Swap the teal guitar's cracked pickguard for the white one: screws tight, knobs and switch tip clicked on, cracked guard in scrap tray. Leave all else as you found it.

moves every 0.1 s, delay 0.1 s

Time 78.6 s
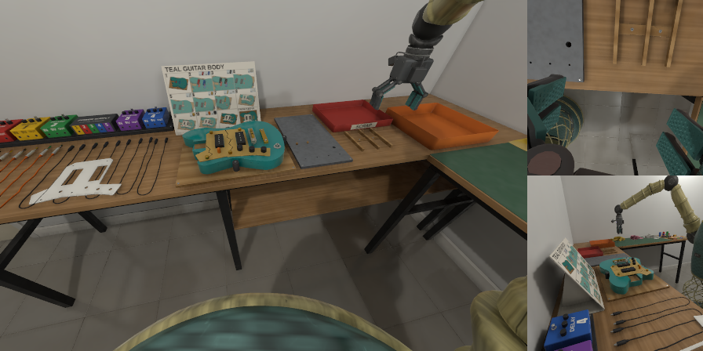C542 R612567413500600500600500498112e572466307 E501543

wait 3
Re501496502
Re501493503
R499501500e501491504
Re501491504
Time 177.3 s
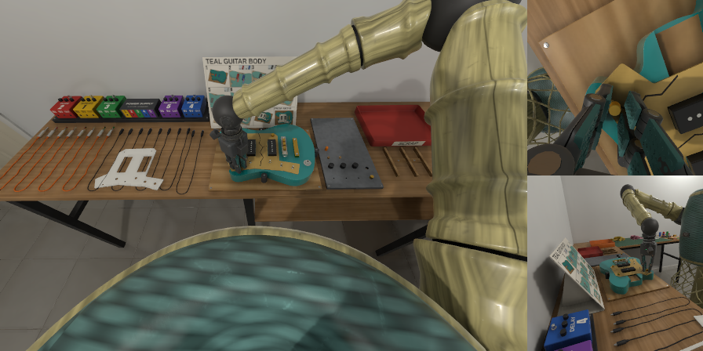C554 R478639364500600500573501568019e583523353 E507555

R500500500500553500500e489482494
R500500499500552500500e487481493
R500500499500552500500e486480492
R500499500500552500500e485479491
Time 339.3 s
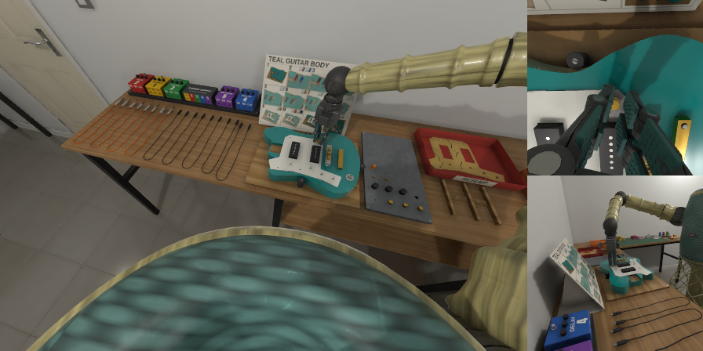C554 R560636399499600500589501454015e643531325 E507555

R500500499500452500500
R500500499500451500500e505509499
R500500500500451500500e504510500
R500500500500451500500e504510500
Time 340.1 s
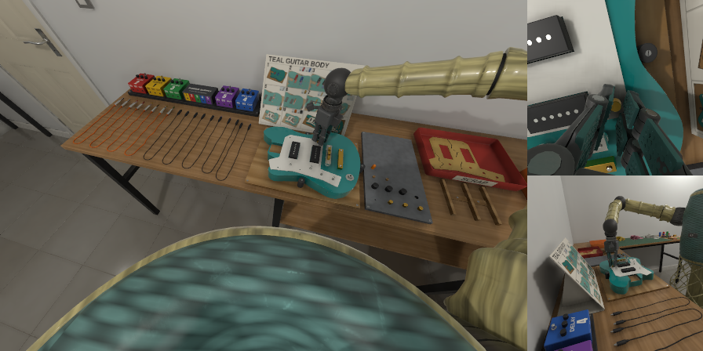C554 R560638399499600499571501571015e646538325 E507555

hold
hold
hold
hold
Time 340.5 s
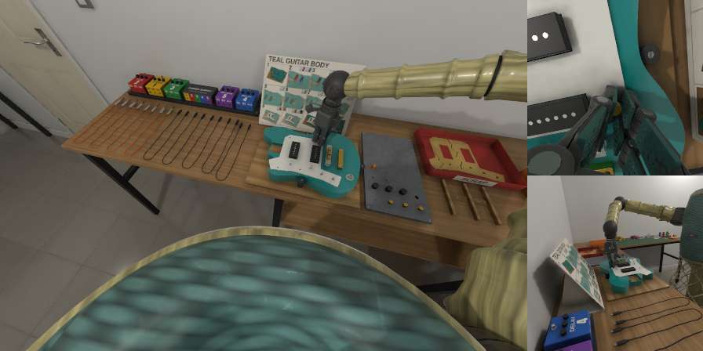C554 R560640399499600500570501572008e645539326 E507555

R500500499500516500500e500500500
R500500499500537499500e499497500
R500500499500549499500
R500499500500552500500e495491501
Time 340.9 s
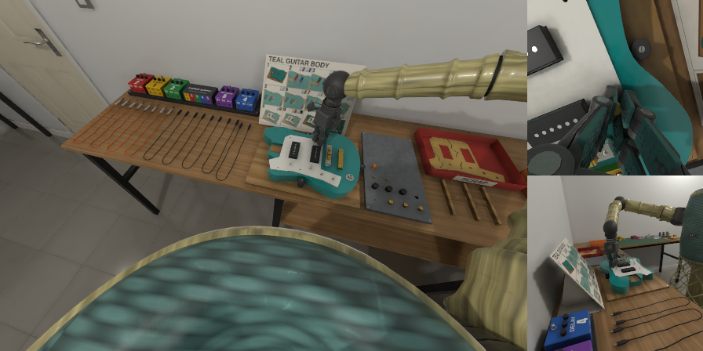C554 R560640399499600500586501551007e645538326 E507555

R500499500500553500500
R500499499500553500500e496491500
R500499499500553500500
R500500500500552500500e494490501
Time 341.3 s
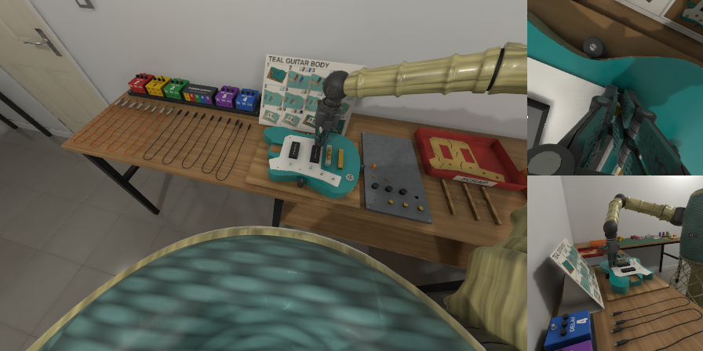C554 R560640399500600500597500476008e643534326 E507555

R500499500500552500500e494490501
R500499500500552500500e494490501
R500499500500553500500
R500499500500552500500e492487501
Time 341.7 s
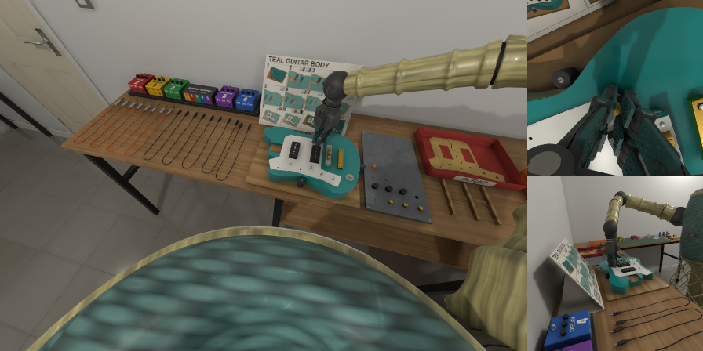C554 R560640399499600500551500414008e641530326 E507555

R500499500500537499500
R500499500500516499500
R500499500500504500500
hold
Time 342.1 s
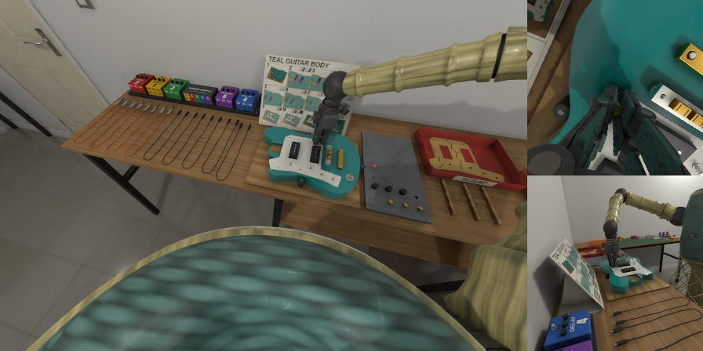C554 R560640399500600500501500400008e638525327 E507555

R500499500500500500510
R500499500500500500509
hold
hold
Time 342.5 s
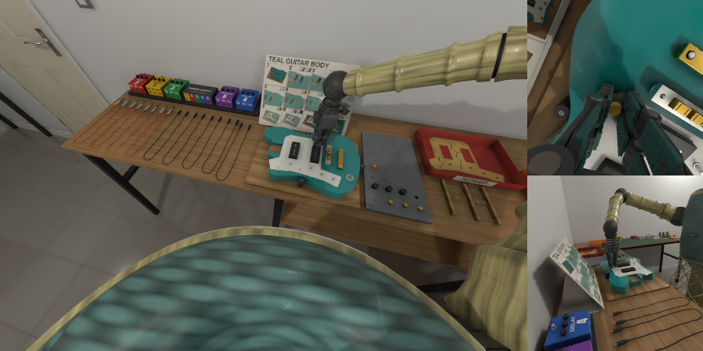C554 R560640399500600500501500400017e638525327 E507555

hold
R499496499
R499489499
R505479493500492500500e510496488
R513471485500481500503e521495477
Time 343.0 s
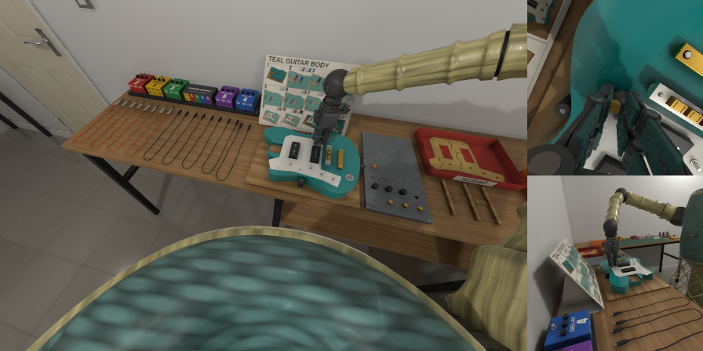C554 R560638399500600500501500400017e638524326 E507555

R523475474500468500500e530498468
R529486466500456500500e536506463
R533495462499451500500e539514460
R534498461499450500503e539516457
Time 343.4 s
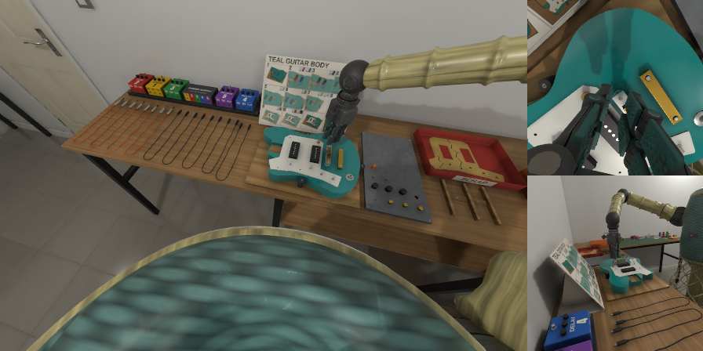C554 R569628389500600501545501411020e651524313 E507555

R534500461499450500500e536517456
R533500461499451499500e534519455
R532501462499453499500e531522455
R531501464499454500500e528522454
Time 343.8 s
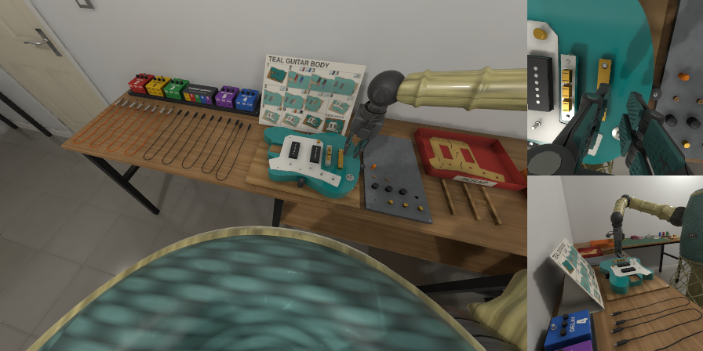C554 R584627371499600500594501466023e667532293 E507555

R531500464499454500504e526523451
R531500464500454499500e524525449
R531501464500454499500e520528450
R530502465499455499500e518532450
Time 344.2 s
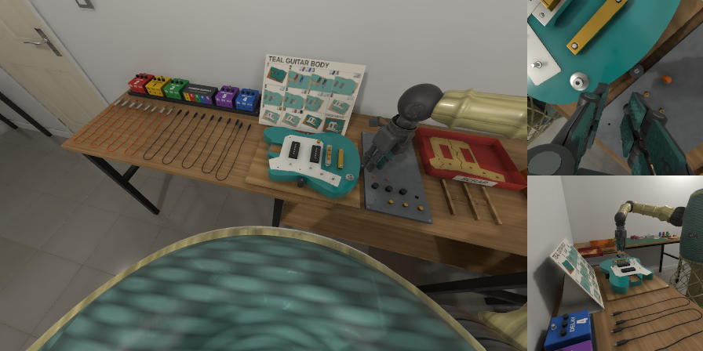C554 R598627356499600501594501535027e679542270 E507555

R530503466499456499503
R528511468499459500500
R524519471499463500500
R518526479499473499500
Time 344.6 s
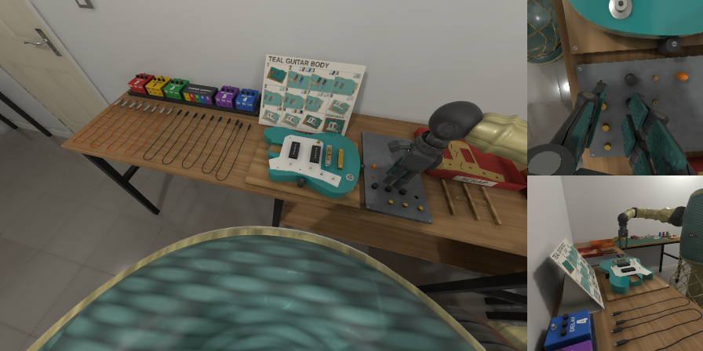C554 R611629341499600500552500585030e686558247 E507555

R511530487499483499500
R505530493499491499500
R502526497500496499500
R500517499
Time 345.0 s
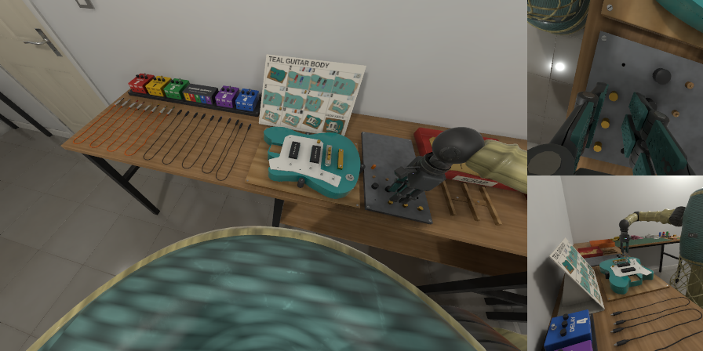C554 R617642334499600499525501597030e688567238 E507555

R499506500
R499501500500500500500
hold
hold
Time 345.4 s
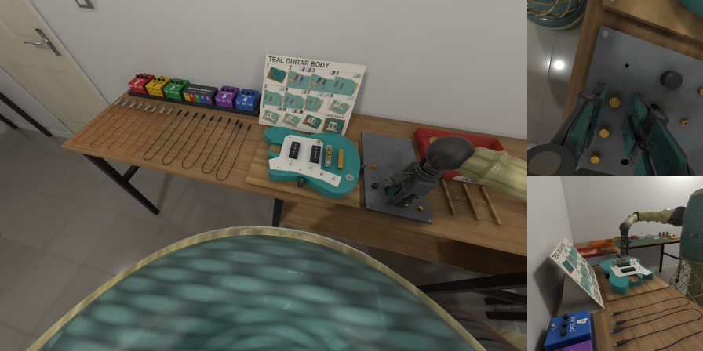C554 R617646334500600499523501597030e688567239 E507555

R500504500500500500496
R499509500500500500492
R498512500
R499511500
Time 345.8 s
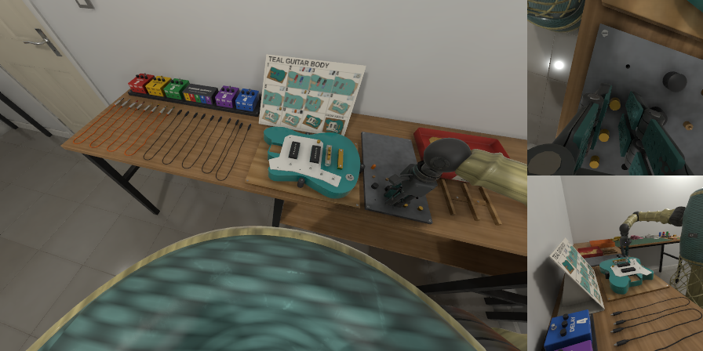C554 R617649334500600499523501597022e688567240 E507555

R500506499
R500502499501500500478
hold
R499500500500500500500
